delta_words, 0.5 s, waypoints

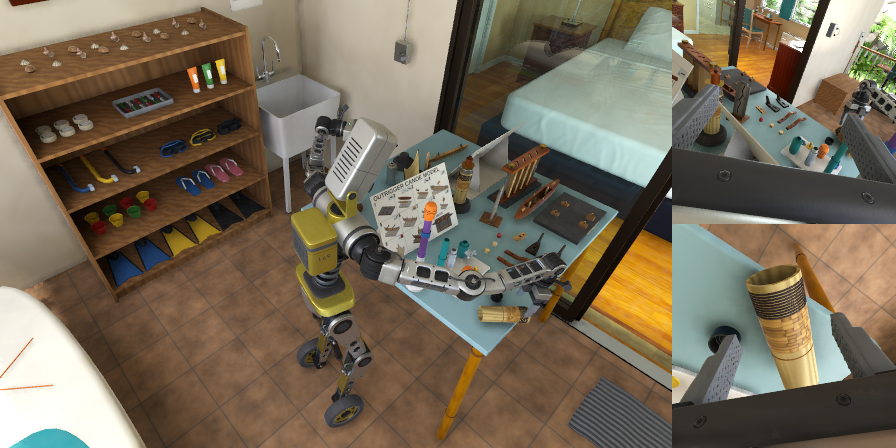R 669 1207 895, -13 99 0, -1 0 -100, 80. L 155 848 1439, 98 7 -18, -18 -6 -98, 110. Base. Camera 2211, 0 68 74, 100 0 0

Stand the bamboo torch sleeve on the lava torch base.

R left 12 down 81 away 1 tipaway 0 L right 0 B500500500
